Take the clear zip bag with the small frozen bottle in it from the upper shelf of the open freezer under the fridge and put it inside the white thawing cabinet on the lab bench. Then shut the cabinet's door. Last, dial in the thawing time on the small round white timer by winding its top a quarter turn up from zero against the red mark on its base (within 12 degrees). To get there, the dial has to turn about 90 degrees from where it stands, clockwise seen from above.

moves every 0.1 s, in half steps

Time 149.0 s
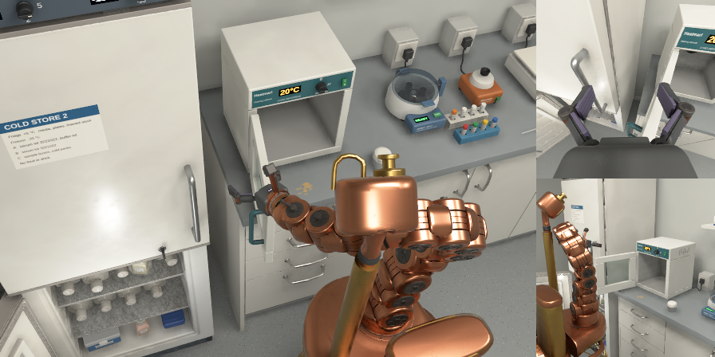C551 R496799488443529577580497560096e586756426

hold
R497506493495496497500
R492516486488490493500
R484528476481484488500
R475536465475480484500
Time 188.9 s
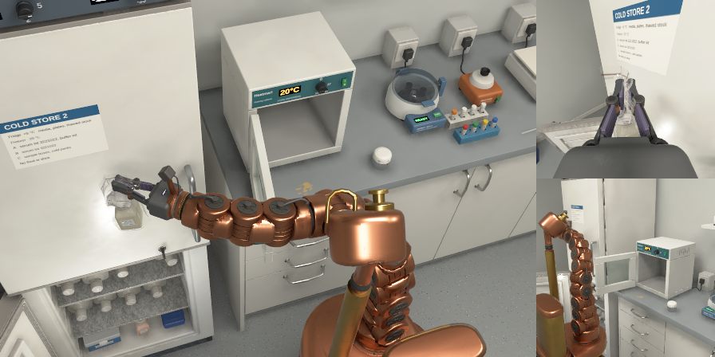C551 R427764454406497534534500594004e544774445

hold
hold
hold
hold
hold
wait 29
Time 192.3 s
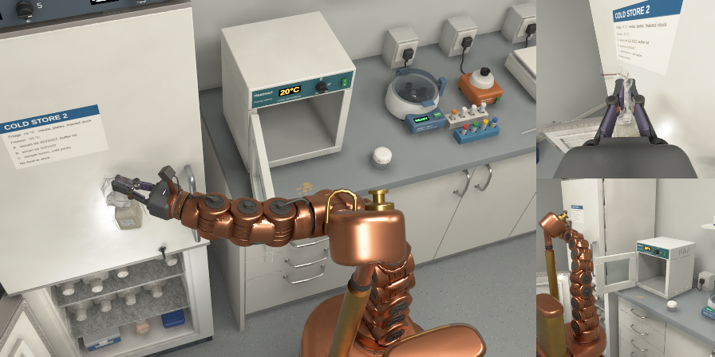C551 R427764454406497534534500594004e544774445

hold
hold
hold
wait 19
R528508508e527498517
R558516517e558494532
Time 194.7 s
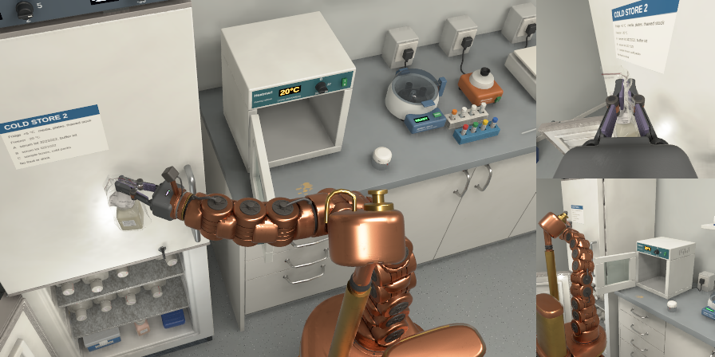C551 R430766454406497534534500594004e546774446

R585522527e583492540
R597526530e596496543
R605526532499500502500e601500542
R606524533501502503500e599506538
R605520535502508504500e593510532
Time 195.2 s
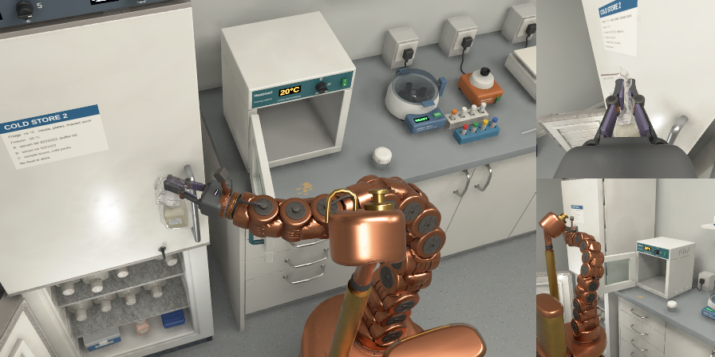C551 R457772462406494535535500594004e571774456

R603516539501514506500e588512525
R601512546501520506500e577510513
R600506555503528507500e568510505
R591504562503534507500e552508497
R581502570502540504500e533506492
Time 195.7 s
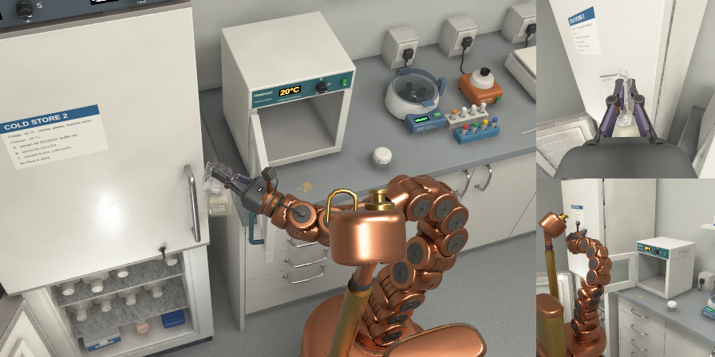C551 R482775475416486553554500584004e591777460

R572500573502542504500e518502490
R568494576502542504500e510500492
R566494576501542503500e503498492
R564496575500542500500e497498493
R564498575500542500500e495498497
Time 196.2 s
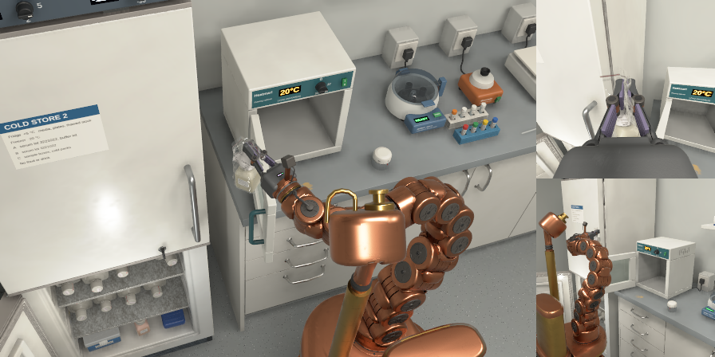C551 R499774494440483578580500561004e595778459

R567500577498544499495e491498499
R571506579497542501500e493500503
R574514582496542500500e495502508
R575524584494540499500e498500496
R571536582490538496500e496498488
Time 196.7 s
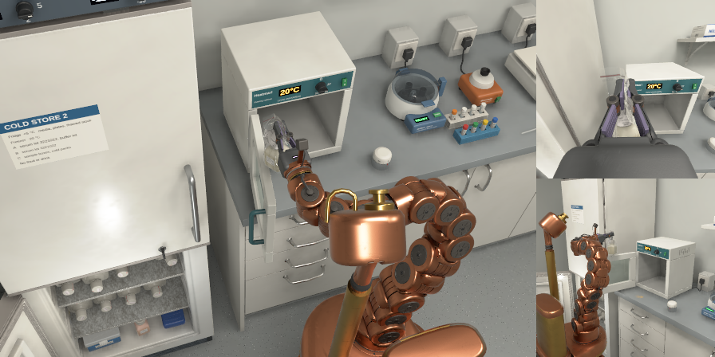C551 R518778515471487595595501530003e595779459

R566548579488532497500e496502502
R560560578485528498500e497508524
R555570574483524497500e494514532
R547576572482522496500e488510519
R544580570482522498500e480506509
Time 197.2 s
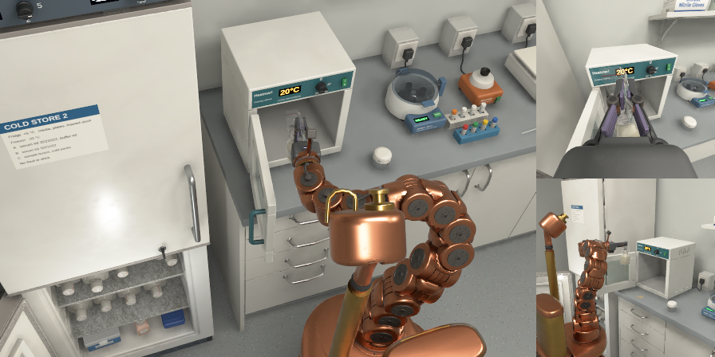C551 R532795535493500600600500507002e594781463

R538584568481520500500
R532588570483518501500
R530586568486520500500e468520544
R529584570488520500500e464524550
R528584572493518500500e457526553
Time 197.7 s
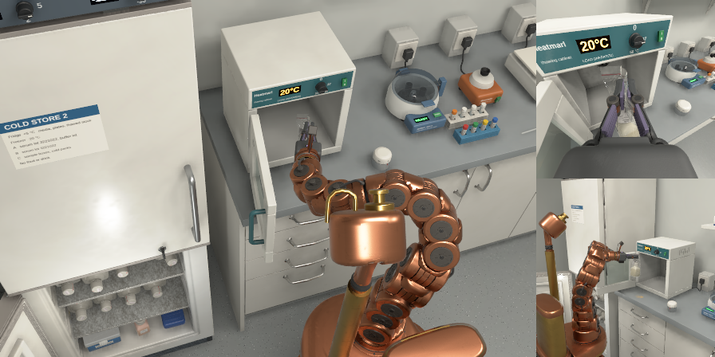C551 R540818553509511599600500491002e586785471

R525582573500518500500e450532554
R524582571506518499500e441538560
R519578571511516497500e436546564
R520574567514516497500e437550567
R514560553511512497500
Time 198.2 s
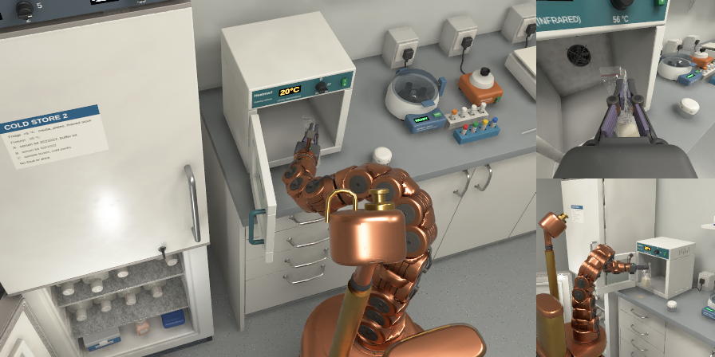C551 R545838571523503597597500477002e571796487

R509542539508508498500e454530535
R506520520e470514514
hold
R503500499
hold
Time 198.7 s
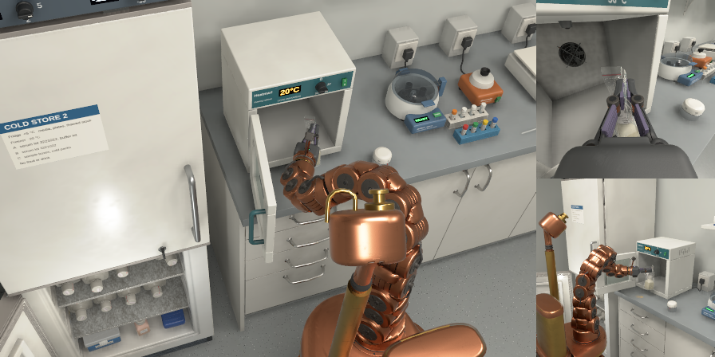C551 R546842575525500597597500475002e564800492

hold
hold
hold
hold
hold
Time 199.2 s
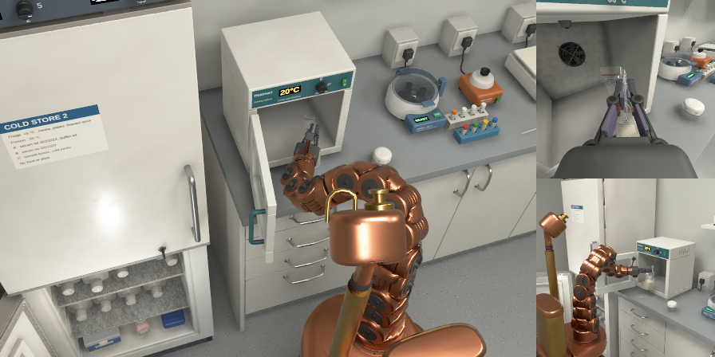C551 R546842575526500597597500474002e564800492

hold
hold
hold
hold
hold
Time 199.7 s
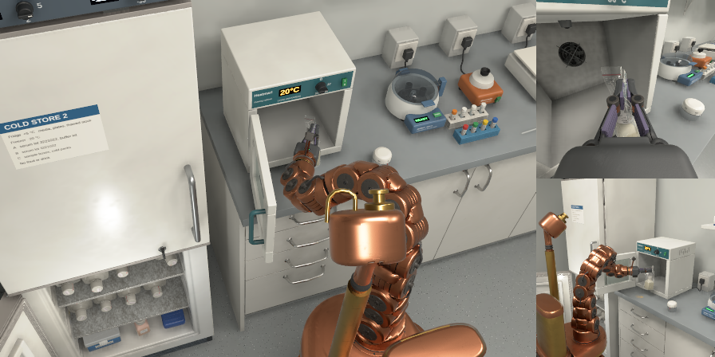C551 R546842575526500597597500474002e564800492

hold
hold
hold
hold
hold
hold
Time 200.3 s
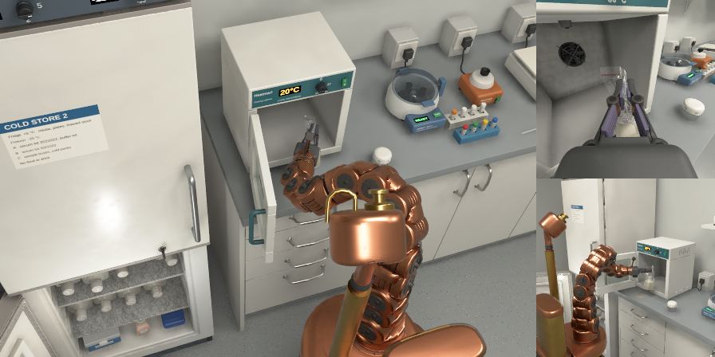C551 R546842575526500597597500474002e564800492

hold
hold
hold
hold
hold
hold
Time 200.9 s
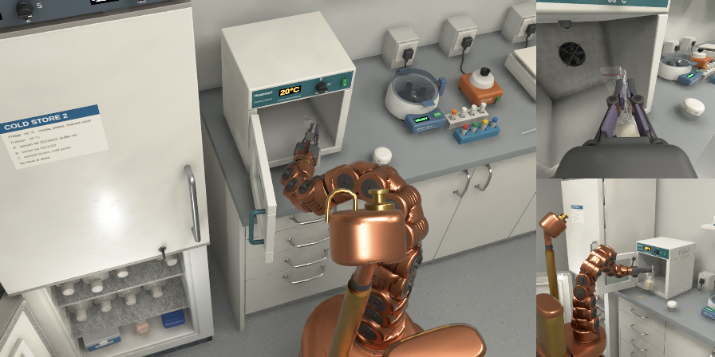C551 R546842575526500597597500474002e564800492

hold
hold
hold
hold
hold
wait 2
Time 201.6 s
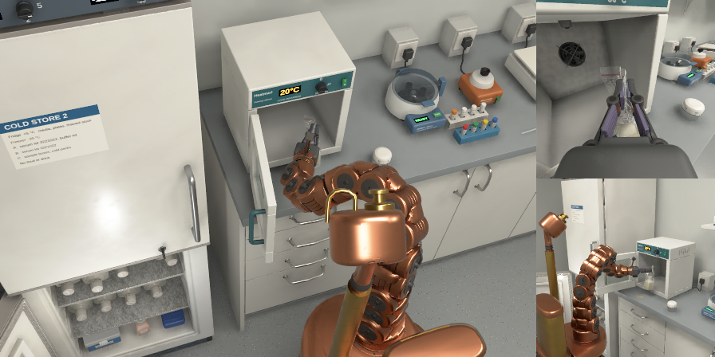C551 R546842575526500597597500474002e564800492

hold
hold
hold
hold
hold
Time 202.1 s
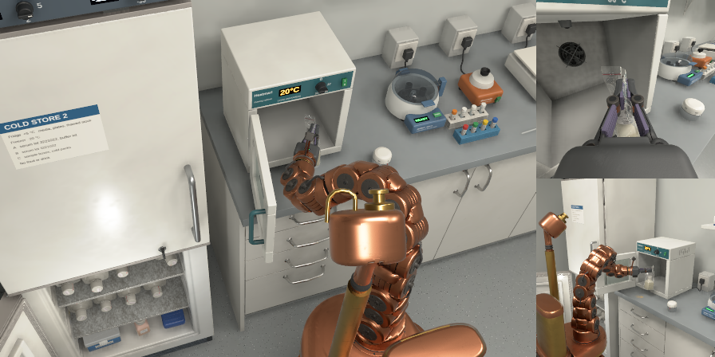C551 R546842575526500597597500474002e564800492

hold
hold
hold
hold
hold
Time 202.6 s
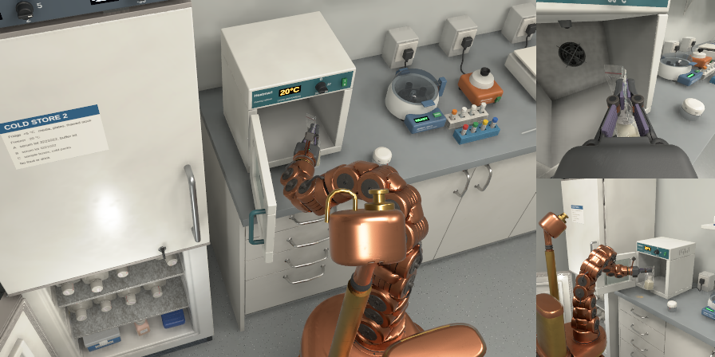C551 R546842575526500597597500474002e564800492

hold
hold
hold
hold
hold
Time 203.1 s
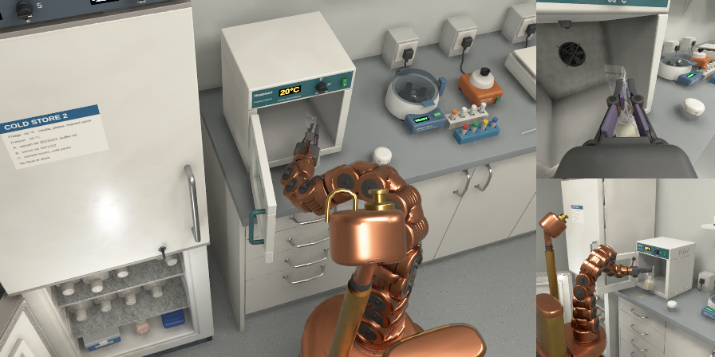C551 R546842575526500597597500474002e564800492

hold
hold
hold
hold
hold
hold
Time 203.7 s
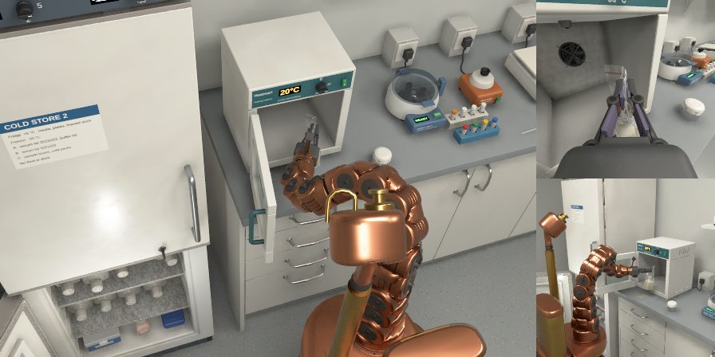C551 R546842575526500597597500474002e564800492

hold
hold
hold
hold
hold
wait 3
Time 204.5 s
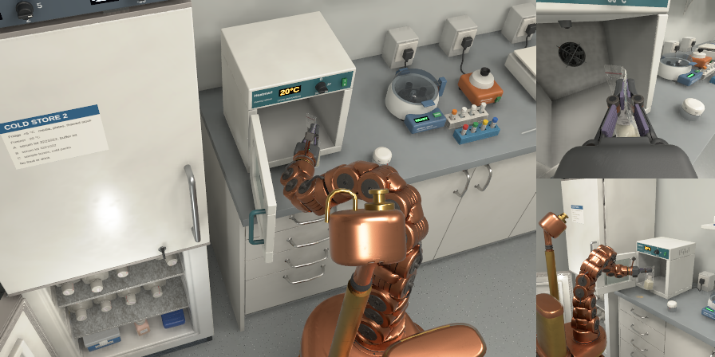C551 R546842575526500597597500474002e564800492

hold
hold
hold
hold
hold
hold
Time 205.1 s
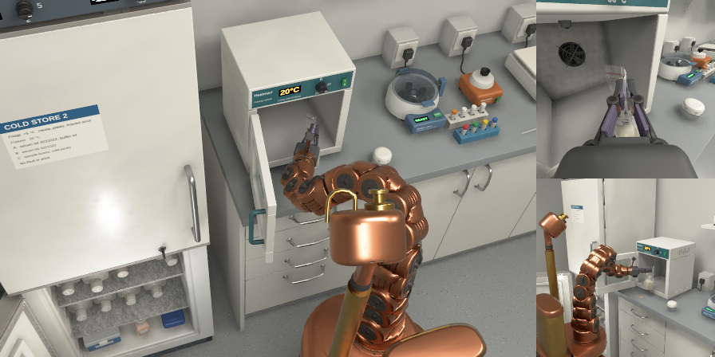C551 R546842575526500597597500474002e564800492

hold
hold
hold
hold
hold
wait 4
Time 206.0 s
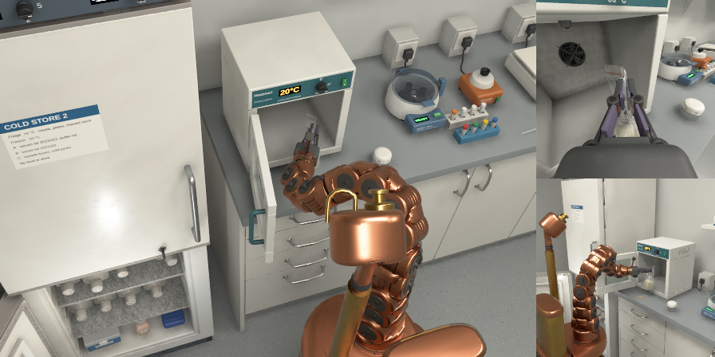C551 R546842575526500597597500474002e564800492

hold
hold
hold
hold
hold
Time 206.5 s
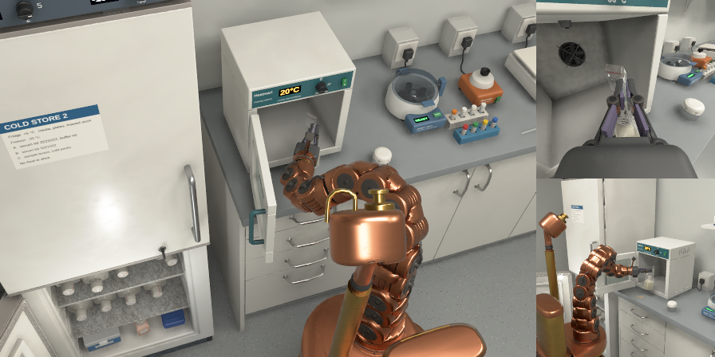C551 R546842575526500597597500474002e564800492

hold
hold
R496498526508502498500
R493498552515502495500
R490502572518500494500e460532548
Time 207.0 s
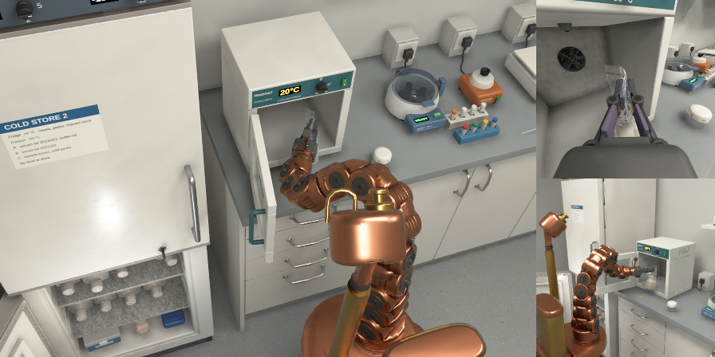C551 R545842582527494596596500473002e560802495

R491498575518498494500e465534552
R492498577517500496500e467534553
R490500572514500497500e471532550
R492500570509498496500
R492498570507498497500
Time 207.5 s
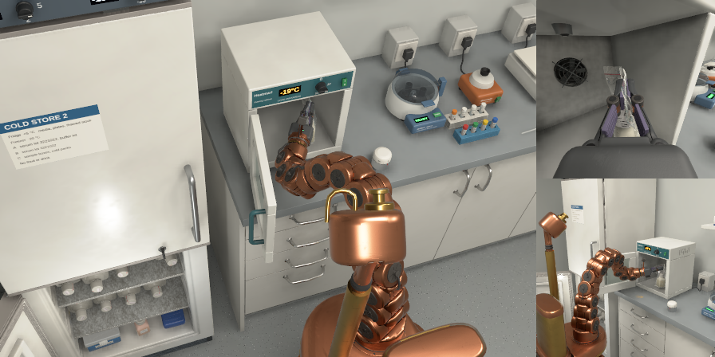C551 R543842602526482595596500473002e552810509

R491502567506498499500
R489502566
R491504563e490524543
R493508557e494524539
R496514537
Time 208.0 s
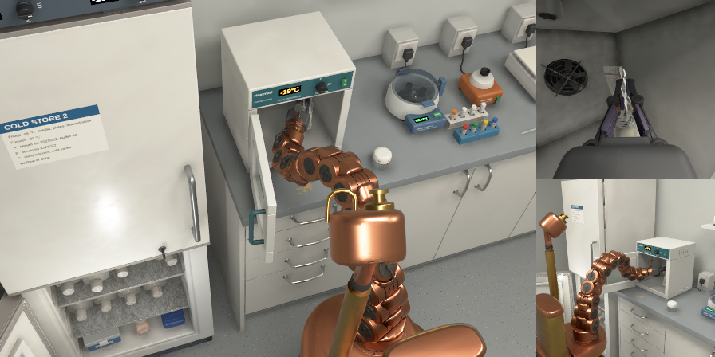C551 R541844618526480594596500473002e547817519

R497520517497498501500
R501524503496500500500
R503524495494500501500
R503524492
R501522494496500502500
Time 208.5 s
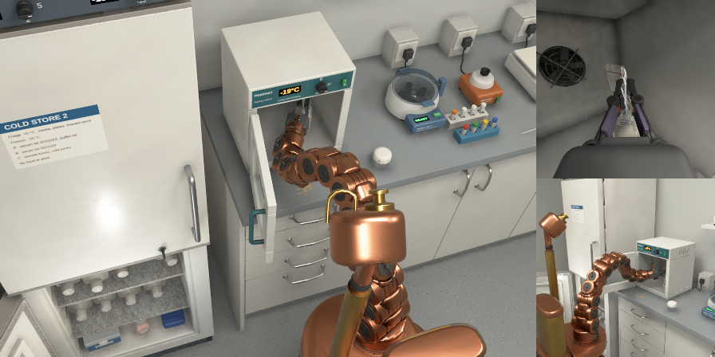C551 R541850618526483595597500474002e547819521

R499516497
R499506497
hold
hold
hold
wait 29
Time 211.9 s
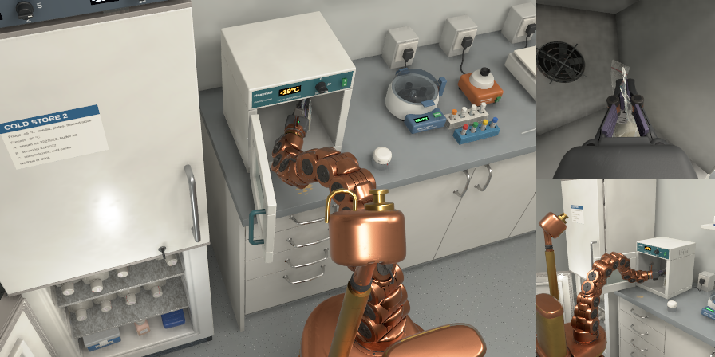C551 R541852617526484595597500474002e546820521

hold
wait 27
R500500500500500500538
hold
hold
hold
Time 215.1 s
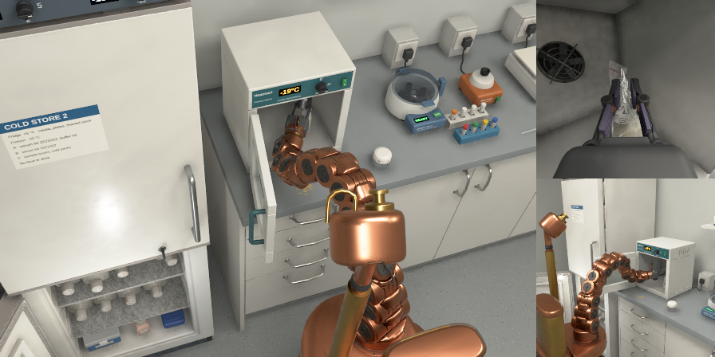C551 R541852617526484595597500474020e546820521

hold
hold
hold
hold
hold
R505498489493500500500
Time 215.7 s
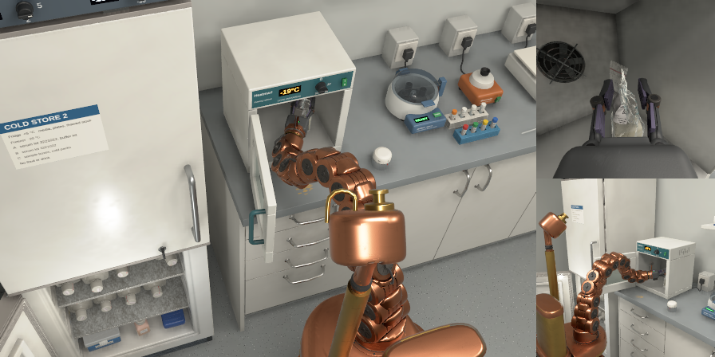C551 R541852617526484595597500474040e546820521

R510496473483500504500
R514492455477500507500e542446460
R515490446472500506500e550440454
R519488436472500506500e553438446
R521484428474500507500e554440440
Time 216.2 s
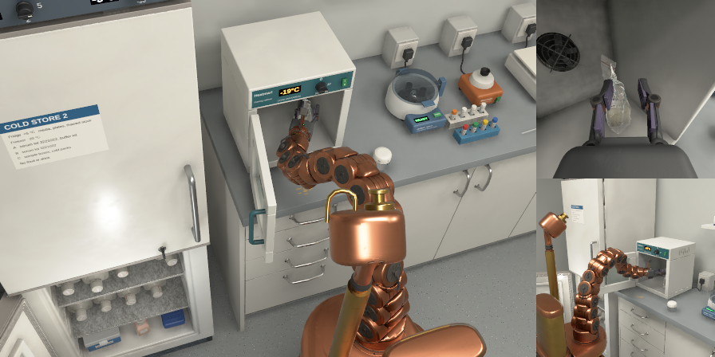C551 R544850605526504596597500474040e556807511

R521480414475500506500e557442434
R520474404478500505500e562444428
R503456408481498504500e556444426
R480442419482494503500
R460432428483490504500
